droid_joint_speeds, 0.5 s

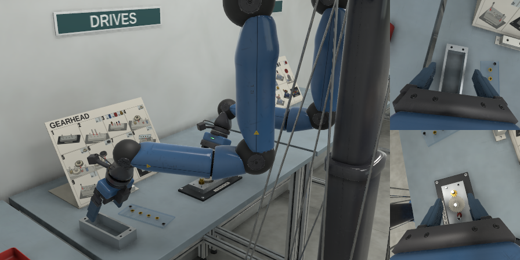R joints -17 -7 100 28 -83 110, 388 -15 73, 3 50 -87, 100 -8 0, 59. L joints 36 -10 106 16 -71 146, 424 397 85, 49 4 -87, 7 -100 0, 88. Torso joints 805. Base. Camera -438 994 677, 62 -71 -33, -76 -65 -1

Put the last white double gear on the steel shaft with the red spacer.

[0.22, 0.17, 0.02, -0.09, -0.14, 0.22, 0.31, 0.00, 0.00, 0.00, 0.00, 0.00, 0.00, 0.07, 0.000, 0.000, 0.000, 0.000]
